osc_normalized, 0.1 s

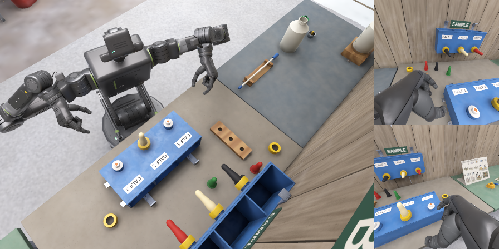R 371 -240 273, 26 58 -77, 92 -40 0, 49, tips 15 2 124, 15 90 125, 7 43 74, -10 40 66, -21 39 60. L 443 245 271, 22 -61 -76, -94 -34 1, 31, tips 15 -15 124, 15 -78 125, 6 -43 74, -10 -40 66, -21 -39 59. Base. Camera 936 -147 1150, -37 26 -89, 50 87 4

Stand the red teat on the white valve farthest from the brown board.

[0.003, -0.002, -0.002, 0.000, 0.000, 0.000, -0.03, 0.000, 0.000, 0.000, 0.000, 0.000, 0.000, 0.000, 0.000, 0.000, 0.000, 0.000, 0.000, 0.000, 0.000, 0.000, 0.003, -0.002, -0.001, 0.000, 0.000, 0.000, 0.36, 0.000, 0.000, 0.000, 0.000, 0.000, 0.000, 0.000, 0.000, 0.000, 0.000, 0.000, 0.000, 0.000, 0.000, 0.000, -0.003, 0.024, -0.013]
